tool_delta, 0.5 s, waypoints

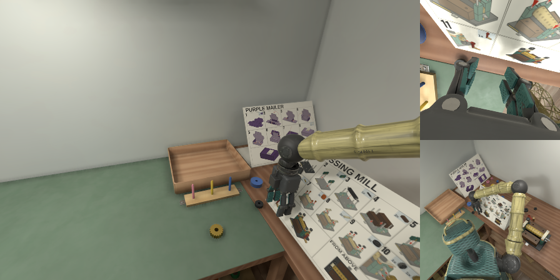R 246 510 466, -2 100 -2, 24 -2 -97, 56. Base. Camera 597, 0 47 88, 100 0 0

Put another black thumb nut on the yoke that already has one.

R477422530502502500500 B500500500
